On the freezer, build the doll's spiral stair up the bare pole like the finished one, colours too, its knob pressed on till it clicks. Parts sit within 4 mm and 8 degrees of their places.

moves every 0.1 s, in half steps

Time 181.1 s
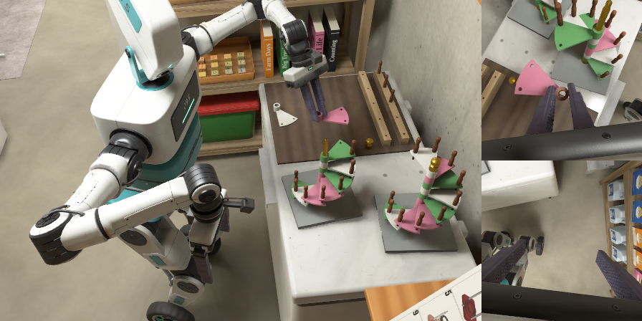C549 R473753395500600500475500403128e402701376 L545760512529590467425500434023e506721606

L502432443501438502500
L503436437498436501500
L503442432500436500500
L502450427500438500500
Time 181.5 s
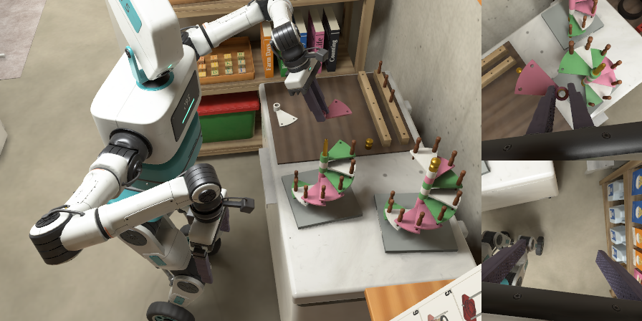C549 R473753395500600500475500403128e402701376 L546747498540590485464500407023e514708584

L502458420499438498500
L504466420499438498500
L504478426499446498500
L501490439498458499500e476468403
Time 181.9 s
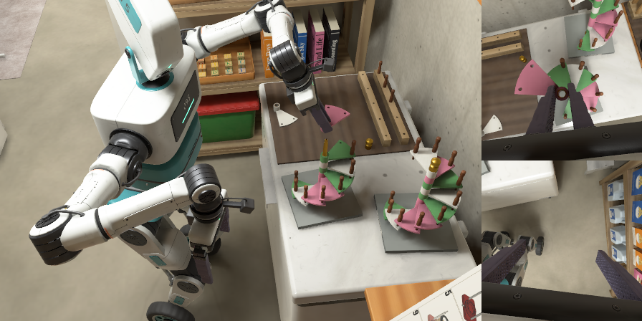C549 R473754395500600500475500403128e402700376 L546741482543590503506501400023e513698555

L502500462498476499500e480474443
L501506483498490499500e489486476
L501508496e496494493
L500504500500500500500
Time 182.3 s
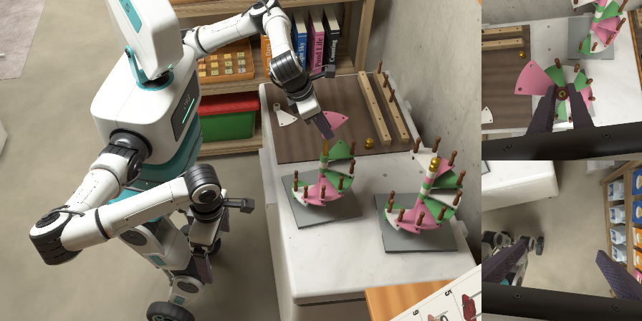C549 R473754395500600500475500403128e402701376 L547742478544590506515500401023e509695547

hold
L500500500
hold
L502508499
L502516499
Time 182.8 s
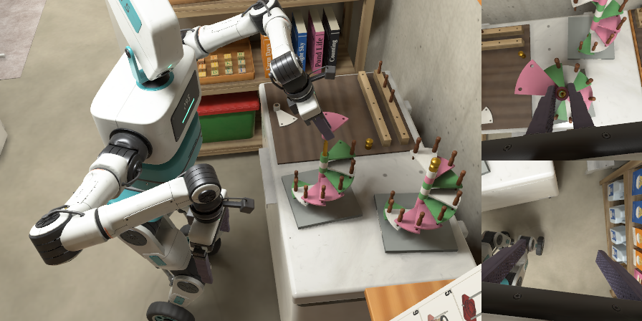C549 R473753395500600500475500403128e402701376 L547743478543590506514500401023e509695547

L502524501
L502532499
L500538500
L500542500
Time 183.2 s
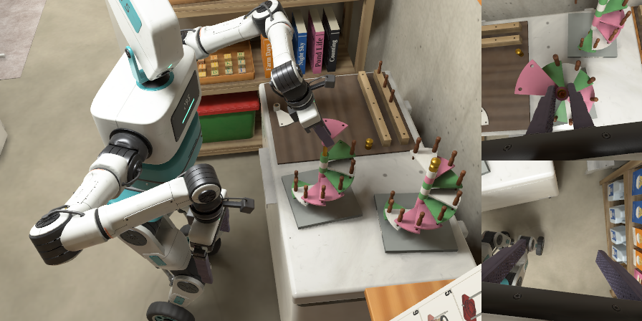C549 R473754395500600500475500403128e402701376 L547750478544590506514500401023e511698548

L500546500
L500548500
L500538500
L500522500
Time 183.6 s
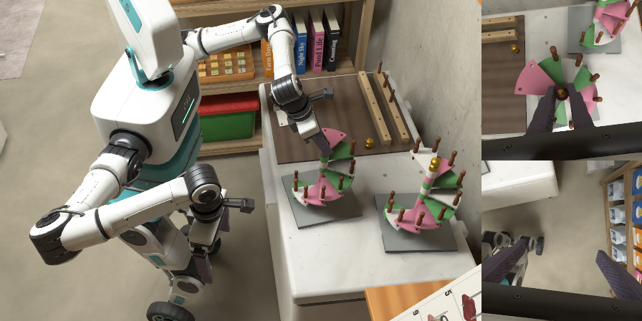C549 R473754395500600500475500403128e402701376 L547759478544590506514500401023e513702549

L500510500
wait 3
L500498500500500500513
hold
hold
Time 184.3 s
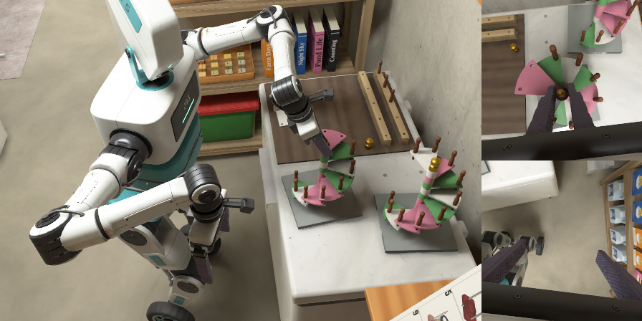C549 R473754395500600500475500403128e402701376 L547760478543590506514500401023e513702549

L500500500
hold
hold
L496492499
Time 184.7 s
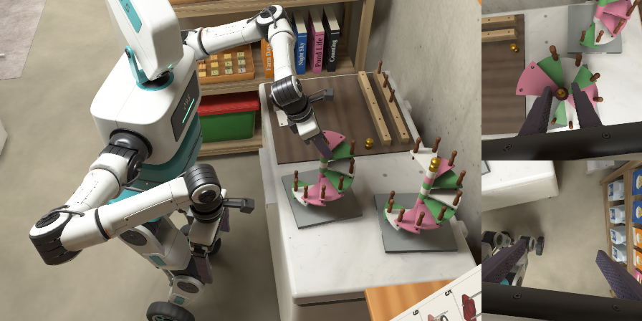C549 R473754395500600500475500403128e402701376 L547760478543590506514500401036e513702549

L491476498
L485458498
L479444498
L486440502500502500500
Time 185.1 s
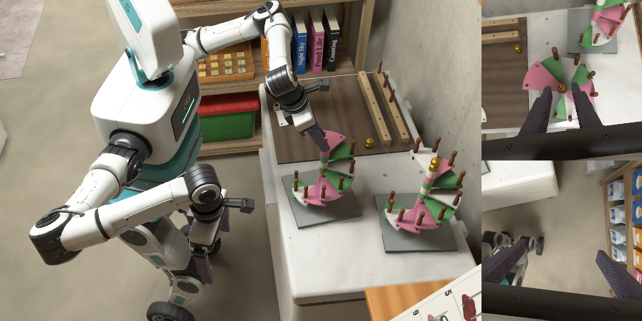C549 R473754395500600500475500403128e402701376 L543750478544590506514500401036e511698548

L504448513501504498500
L529462535501506496500
L553472560500508494500
L564488577500510494500
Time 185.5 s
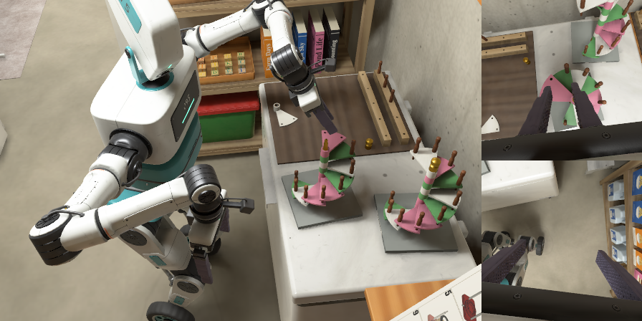C549 R473754395500600500475500403128e402701376 L551742487547588504509500400036e511695556

L566510585502510491500
L564528586502510491500
L562538584500510494500
L559542583500508494500
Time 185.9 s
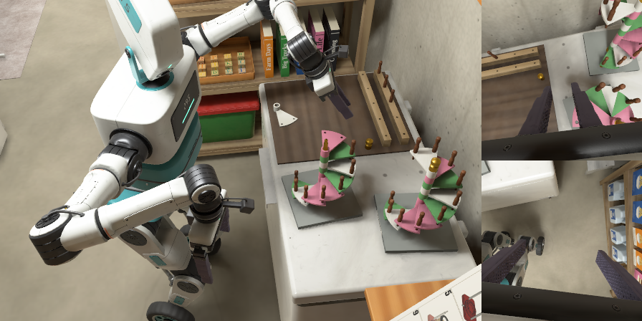C549 R473754395500600500475500403128e402701376 L565748506552585501501500400036e513701575

L557548581500506494500
L554550580500506494500
L555550582501506496500e485532571
L555550582501506496500
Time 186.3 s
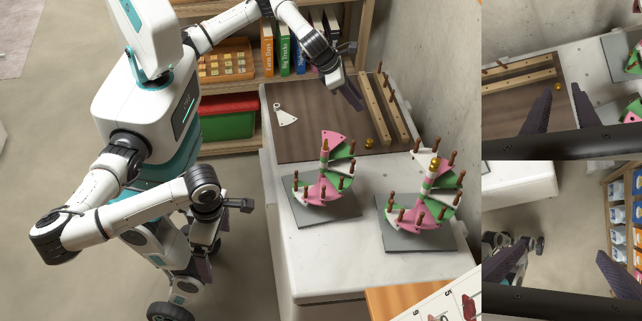C549 R473753395500600500475500403128e402701376 L577759524555583498496500400036e511709592

L554550580500506494500
L554550580499506496500
L557548581499504496500
L559546581501504496500
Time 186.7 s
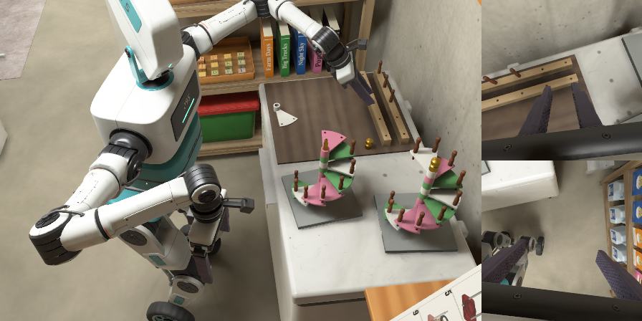C549 R473754395500600500475500403128e402701376 L590770541558581496492500400036e507717604

L557546581501504496500
L557544581499504496500e482524530
L559544583499504496500e486522523
L559540583499504496500e490518515
